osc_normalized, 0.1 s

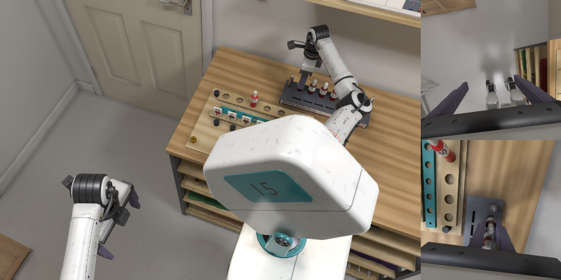R 129 -767 71, 0 0 -100, 2 -100 0, 26. L 432 85 307, 0 0 -100, 0 -100 0, 128. Base. Camera 128 234 1172, 19 -47 -86, -93 -38 0

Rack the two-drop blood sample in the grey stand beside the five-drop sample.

[0.000, 0.000, 0.000, 0.000, 0.000, 0.000, 0.32, 0.000, 0.000, 0.000, 0.000, 0.000, 0.000, -1.00, 0.000, 0.000, 0.000]
